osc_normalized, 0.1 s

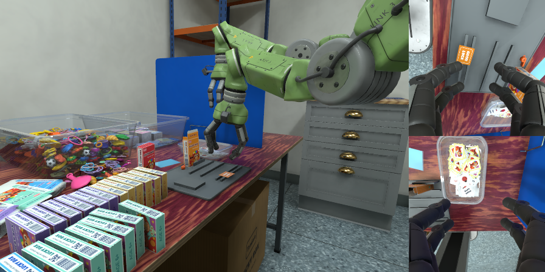R 551 -230 199, 0 1 -100, 1 -100 -1, 78, tips 18 -47 147, 18 47 147, -18 47 147, -18 -47 146. L 421 -8 82, 20 -7 -98, 96 22 18, 47, tips 19 33 147, 18 -30 147, -18 -28 147, -18 29 147. Base. Camera 98 622 269, 52 -83 -20, -85 -53 1

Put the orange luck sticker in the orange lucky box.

[0.000, 0.000, 0.000, 0.000, 0.000, 0.000, -0.24, 0.000, 0.000, 0.000, 0.000, 0.000, 0.000, 0.000, 0.000, 0.000, 0.000, 0.000, 0.000, -0.023, 0.011, -0.045, 0.040, 0.078, -0.107, 0.53, 0.000, -0.011, 0.000, 0.000, 0.000, 0.000, 0.000, 0.000, 0.000, 0.000, 0.000, 0.000, 0.000, 0.000, 0.000]
